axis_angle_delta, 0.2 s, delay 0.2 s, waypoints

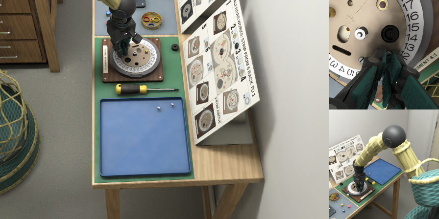R 662 -240 56, -3 7 -100, -95 -32 1, 8. Camera 477 -1299 1396, 18 50 -85, 97 -23 7

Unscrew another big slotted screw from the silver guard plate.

position: -0.5 -0.5 -0.2; rotation: 0.01 0.00 1.00 28.1; gripper: 0.0
